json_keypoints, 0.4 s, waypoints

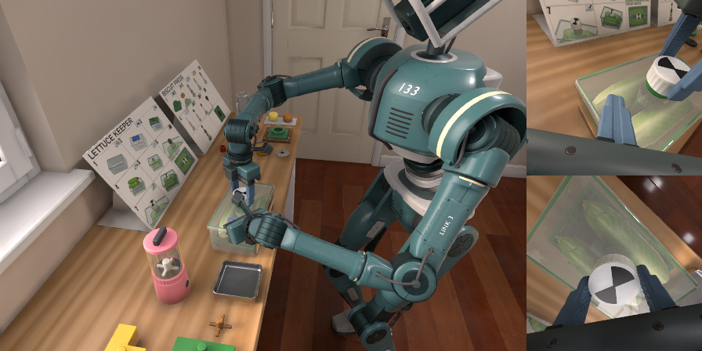R 487 -86 128, 0 -1 -100, -46 89 -1, 57. L 533 -2 111, 30 -82 -49, -94 -35 1, 0. Base. Camera 616 717 761, -19 -80 -57, -97 24 -2
{"right": {"points": [486.6, -85.1, 248.5, 504.6, -120.2, 128.7, 468.8, -51.5, 128.2]}, "left": {"points": [496.2, 95.6, 169.8, 523.3, -5.8, 110.7, 542.0, 1.3, 110.6]}, "base": [0.0, 0.0, 0.000]}

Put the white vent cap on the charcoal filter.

{"right": {"points": [487.4, -85.1, 240.2, 504.6, -119.0, 120.4, 470.1, -52.7, 120.0]}, "left": {"points": [495.9, 95.6, 165.3, 522.4, -5.4, 105.2, 541.5, 1.8, 105.0]}, "base": [0.1, 0.1, 0.000]}
